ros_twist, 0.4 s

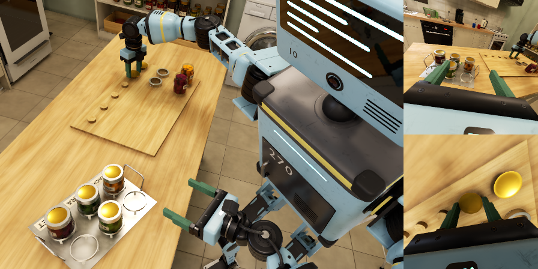R 205 -817 35, 0 0 -100, -92 -39 0, 52. L 406 -83 200, 42 -89 -17, -91 -42 0, 92. Base. Camera 648 208 786, -48 -53 -70, -83 54 16

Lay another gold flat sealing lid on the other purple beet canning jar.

right_twist: {linear: {x: -0.014, y: 0.023, z: 0.053}, angular: {x: 0.01, y: 0.00, z: -0.13}}
right_gripper: {position: 0.049}
left_twist: {linear: {x: 0.000, y: 0.000, z: 0.000}, angular: {x: 0.00, y: 0.00, z: 0.00}}
left_gripper: {position: 0.092}
cmd_vel: {linear: {x: 0.000, y: 0.000}, angular: {z: 0.000}}
